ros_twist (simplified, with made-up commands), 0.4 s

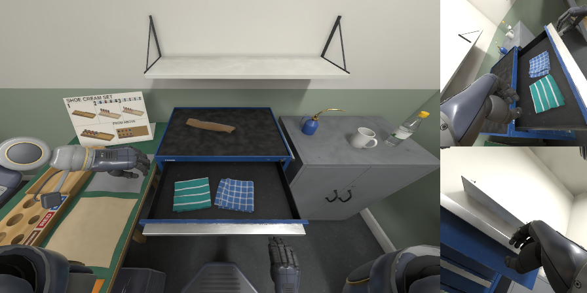R 226 -181 902, 94 0 -34, 34 0 94, 26, tips 15 26 125, 21 67 125, 4 68 125, -13 68 121, -28 70 109. L 383 266 1111, 25 -9 -96, -33 93 -17, 14, tips 15 -32 125, 21 -61 126, 4 -61 125, -13 -62 122, -28 -64 110. Base. Head 0 46. Camera 112 2 1518, 70 0 -72, 0 -100 0

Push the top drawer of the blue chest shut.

right_twist: {linear: {x: 0.055, y: 0.000, z: 0.001}, angular: {x: 0.00, y: 0.00, z: 0.00}}
right_gripper: {position: 0.026}
right_thumb: {thumb_x: 0.000, thumb_y: 0.000, thumb_z: 0.000}
right_index: {index_x: 0.000, index_y: 0.000, index_z: 0.000}
right_middle: {middle_x: 0.000, middle_y: 0.000, middle_z: 0.000}
right_ring: {ring_x: 0.000, ring_y: 0.000, ring_z: 0.000}
right_little: {little_x: 0.000, little_y: 0.000, little_z: 0.000}
left_twist: {linear: {x: -0.001, y: 0.000, z: 0.000}, angular: {x: 0.00, y: 0.00, z: 0.00}}
left_gripper: {position: 0.014}
left_thumb: {thumb_x: 0.000, thumb_y: 0.000, thumb_z: 0.000}
left_index: {index_x: 0.000, index_y: 0.000, index_z: 0.000}
left_middle: {middle_x: 0.000, middle_y: 0.000, middle_z: 0.000}
left_ring: {ring_x: 0.000, ring_y: 0.000, ring_z: 0.000}
left_little: {little_x: 0.000, little_y: 0.000, little_z: 0.000}
cmd_vel: {linear: {x: 0.000, y: 0.000}, angular: {z: 0.000}}
head: {pan: 0.00, tilt: 0.00}
